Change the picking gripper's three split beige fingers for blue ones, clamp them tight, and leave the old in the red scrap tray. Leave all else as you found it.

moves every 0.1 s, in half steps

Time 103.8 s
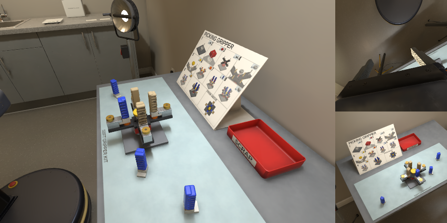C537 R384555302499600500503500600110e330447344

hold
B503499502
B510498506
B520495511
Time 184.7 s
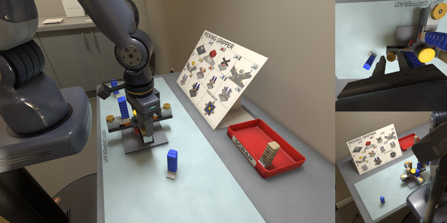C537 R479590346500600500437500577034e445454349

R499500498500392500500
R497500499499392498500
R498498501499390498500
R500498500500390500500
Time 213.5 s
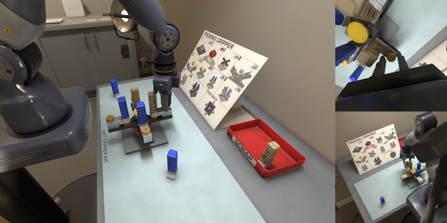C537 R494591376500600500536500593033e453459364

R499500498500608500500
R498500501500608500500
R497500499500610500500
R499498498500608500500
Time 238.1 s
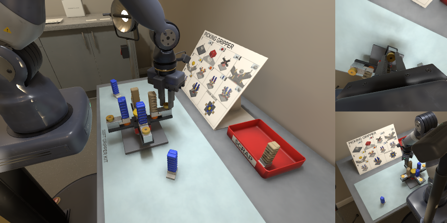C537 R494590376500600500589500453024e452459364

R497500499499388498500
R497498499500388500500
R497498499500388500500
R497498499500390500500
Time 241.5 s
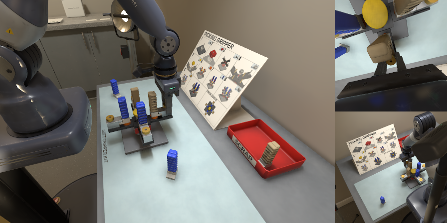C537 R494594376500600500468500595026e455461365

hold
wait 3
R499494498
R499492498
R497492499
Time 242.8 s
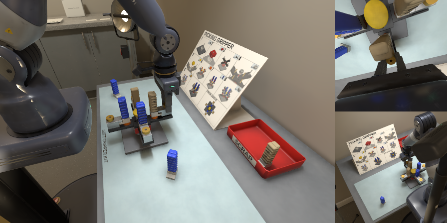C537 R494593376500600500468500595026e454460365

R500468500500496500500
R500474500500470500500
R499490498500438500500
R499498498500416500500
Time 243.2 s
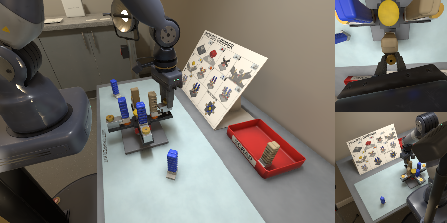C537 R494588376500600500447500585026e451458364

R499500498500402500500
R499504498500398500500
R499508498499398498500
R497510499499414498500
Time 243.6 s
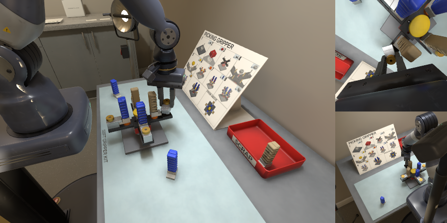C537 R494590376500600500401500517026e452459364

R497512499500434500500
R499514498500464500500
R500516500
hold
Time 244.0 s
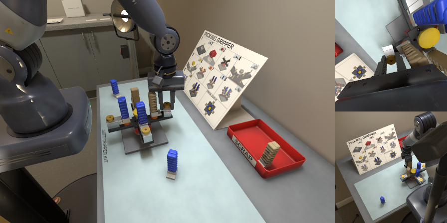C537 R494593376500600500400500494026e454460365

R499502498500500500500
R499500498
hold
R499500498500500500510
R499500498500500500508
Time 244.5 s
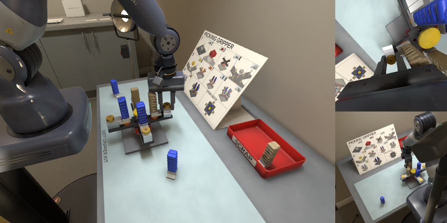C537 R494593376499600500400499494032e455461365

hold
hold
R499496498
R500482500500506500500
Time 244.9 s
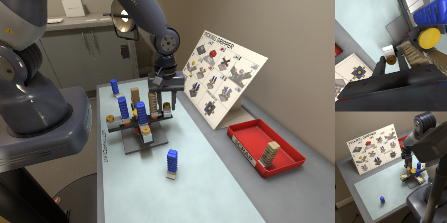C537 R494593376500600500400500494034e454461365

R498468501500520500500
R498470501500550500500
R499482498500580500500
R499488498500594500500
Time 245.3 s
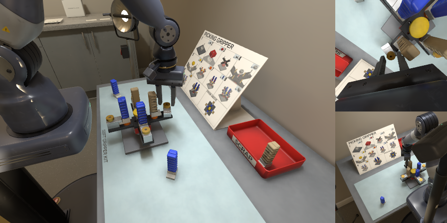C537 R494588376500600500404500529034e450458364

R499488498500600500500
R495486498500600500500
R487484495502596499505
R469486489502572499500
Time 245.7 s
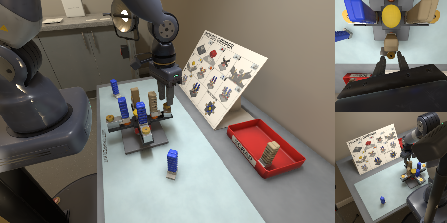C537 R493585376500600500449500586035e447456363

R457488485500544500500
R454492484501522502500
R459496485
R474500489
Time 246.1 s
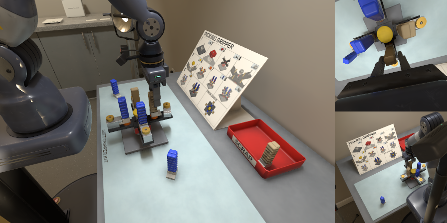C537 R485583373500600501469499595039e441453361

hold
hold
hold
R500498500500500500462
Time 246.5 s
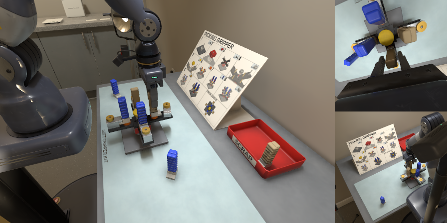C537 R483583372500600501468499595038e440452361

hold
hold
R499500498
R499498498
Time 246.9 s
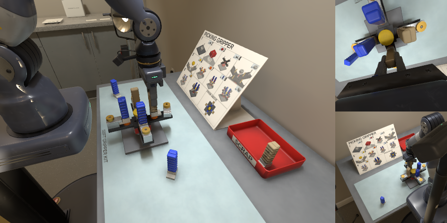C537 R483583373500600501468499595024e440452361

R499488498
R499476498
R499466498
R500462500
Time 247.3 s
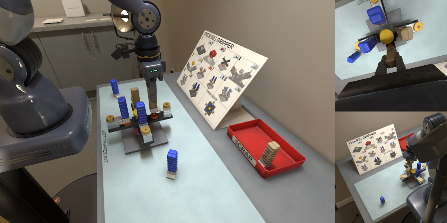C537 R483578372500600501468499595024e436451359

R500458500
R499456498
R499470498
hold
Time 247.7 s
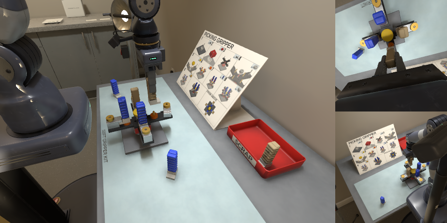C537 R483570372500600501468499595024e429448358

R500500500
hold
hold
hold
R527500491500512500500
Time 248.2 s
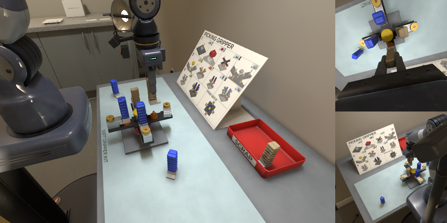C537 R483571372500600500469499595024e429448358

R558500482500528500500
R591502473500544500500
R612502468499554498500
R622506466500560500500
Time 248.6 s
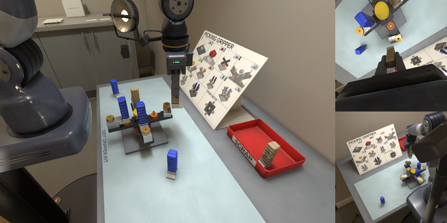C537 R504571366500600500504500600024e442453357

R621510467500560500500
R620514465499560498500
R622516465499560498500
R624516466499562498500
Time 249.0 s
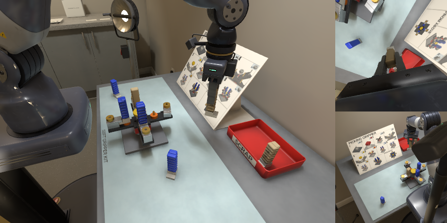C537 R531575359499600500548500588024e461464355

R622516466499562498500
R621518467499560498500
R619522468500560500500
R599536472501560497500
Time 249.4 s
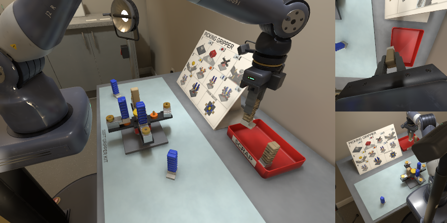C537 R557579352499600500582501557024e479483352

R574552480501558497500
R538558488499546498500
R512554497499532498500
R501530502499516498500
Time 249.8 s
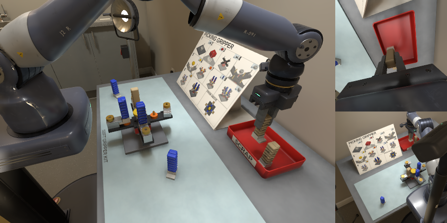C537 R565590349500600500595500530024e488497351

R498508501
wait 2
R498498501
hold
R497498503
hold
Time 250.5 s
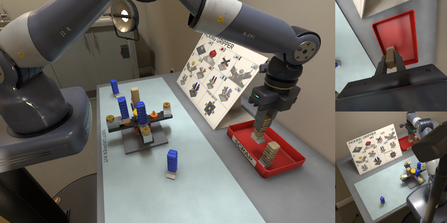C537 R565592350500600500596500529024e488498351

hold
hold
R498526496
R500552496
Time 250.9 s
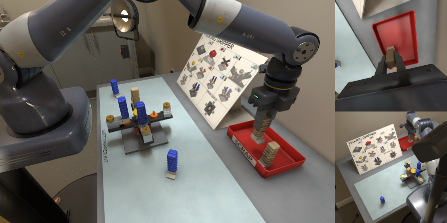C537 R565594350500600500596500529024e488499351

R501556497
R499542498
R497532499
R500520500
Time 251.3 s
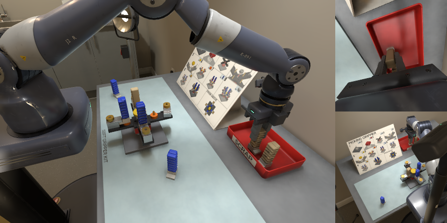C537 R565604349500600500596500529024e491505351

R498510501
hold
hold
R497502499502500499516
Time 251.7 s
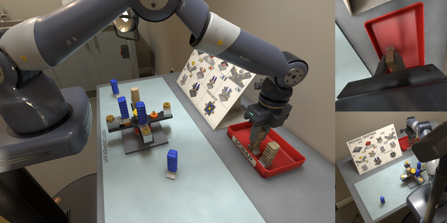C537 R565605349500600500596500529024e491506351

hold
hold
hold
hold
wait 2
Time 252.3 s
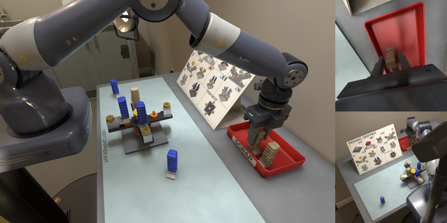C537 R565606349500600500596500529040e491506351

hold
R500468500
R498440501500502500514
R497436499500508500500
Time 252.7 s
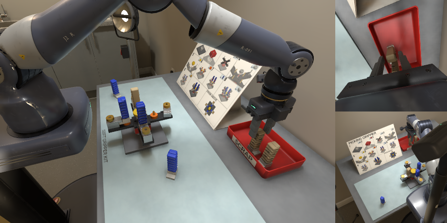C537 R565598349501600500596499527046e490502351

R493448499500514500500
R473468492501520502500
R443486483501524502500
R410494472500526500500
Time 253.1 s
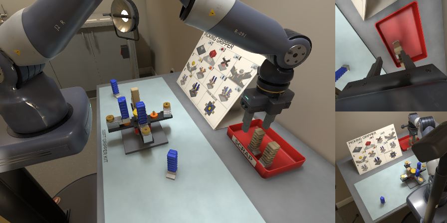C537 R557592347500600501599500512054e485492350

R386494465500528500500
R374496462500530500500
R371498461500530500500
R373498460499530503500
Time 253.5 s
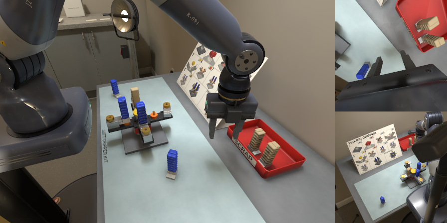C537 R530592339501600500599499490054e472474345

R371496461499530503500
R374496462501530502500
R379496464501528502500
R402498472498522501500
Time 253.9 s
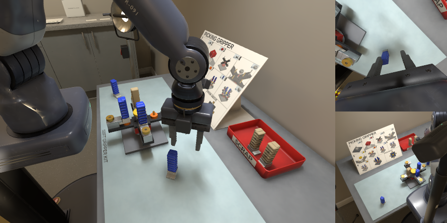C537 R504591331500600500595500469054e459463341

R431498479498516501500
R465500489501508502500
R488500496
hold
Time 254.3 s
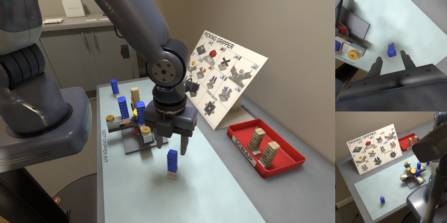C537 R497591329500600500593500463054e454460339

hold
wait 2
R500500500
R501500497
hold
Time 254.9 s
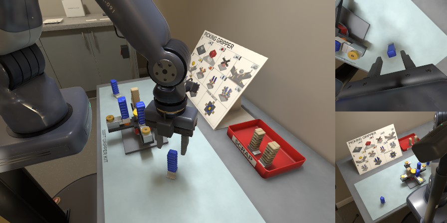C537 R497591329500600500593500464054e455460339

hold
hold
R500520500500506500500
R500542500500510500500
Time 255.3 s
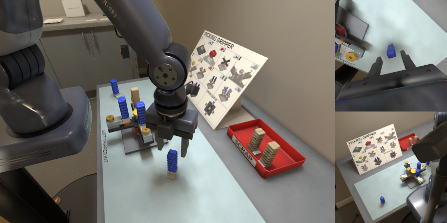C537 R497594329500600500592500461054e456461339

R500564500
R500576500500502500490
R498568501
R498552501
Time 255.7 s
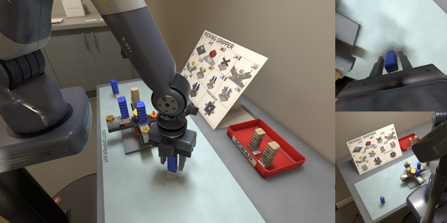C537 R497608329499600500591501459044e467471337

R500538500
R500530500
R497516499
hold
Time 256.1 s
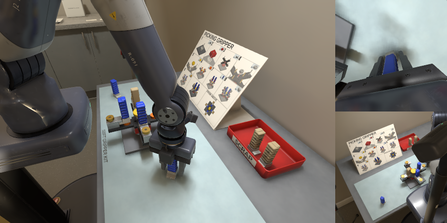C537 R497614329500600500591500459044e472475336

hold
R500498500
R500498500500500500476
hold
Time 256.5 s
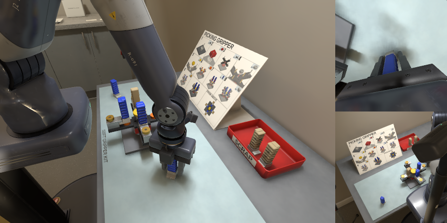C537 R498614329500600500591500459035e471475336

hold
hold
hold
hold
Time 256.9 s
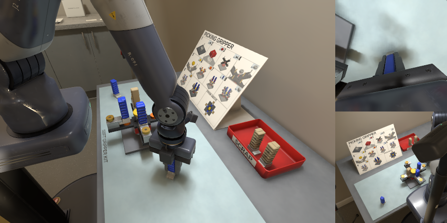C537 R498614329500600500591500459022e471475336

R498498501
R498484501
R500468500
R500450500
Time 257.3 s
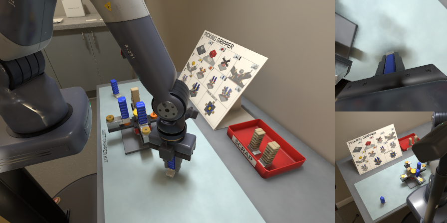C537 R498610329500600500591500459021e469473336

R497442499
R497446499
R500460500
R500480500
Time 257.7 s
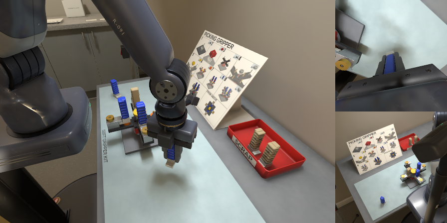C537 R498600329500600500591500459021e461465338

hold
hold
R497480508500478500500
R492456518499452498500
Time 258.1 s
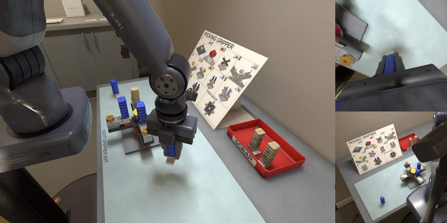C537 R497596330500600500596500470021e460464339

R487436527499428498500
R487426536500410500500
R484424546500404500500
R481428553500402500500
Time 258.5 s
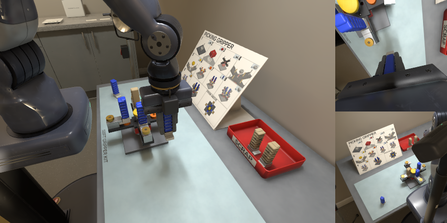C537 R494581339501600500593499536022e446455345

R478436561498400501500
R476444566499400503500
R474458574501400502500
R473472581501400502500
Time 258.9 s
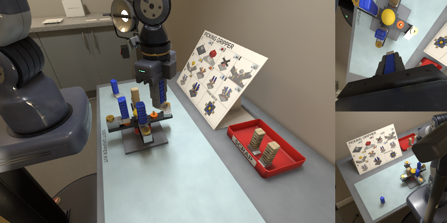C537 R489570354500600500542500591021e433449351

R470484584500402500500
R473490581502408499500
R478498561503428501500
R485510541501448502500
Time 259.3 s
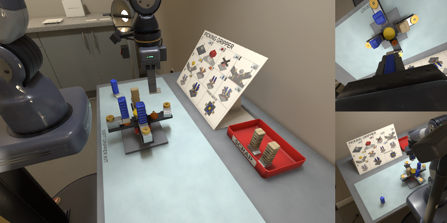C537 R484568369500600500482500598021e428448356

R491528525500466500500
R494544518502478499500
R497556508502488499500
R499564503500496500500
